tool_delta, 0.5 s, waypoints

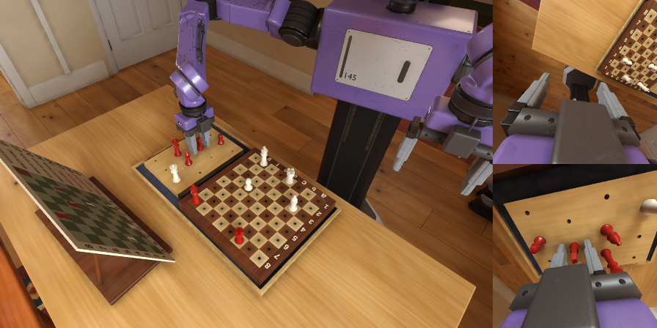R -136 598 644, 0 100 0, -70 0 -71, 35. L 308 370 333, 0 100 0, -87 0 50, 94. Camera 640, 0 72 69, 100 0 0

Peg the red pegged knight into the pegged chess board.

R501499500500500500465 L500500500500500500500
